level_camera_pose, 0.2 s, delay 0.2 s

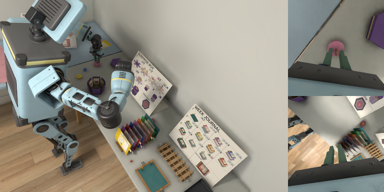R -7 954 862, 0 100 0, 100 0 8, 13. L -252 1216 1452, 0 100 -1, 91 -1 -41, 23. Base. Camera 1267, 10 74 66, 99 -13 0
R498739466500600500600500508013 L437804613500600499591499459023 B500500500

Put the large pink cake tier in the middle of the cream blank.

L437804613500600499591499459003
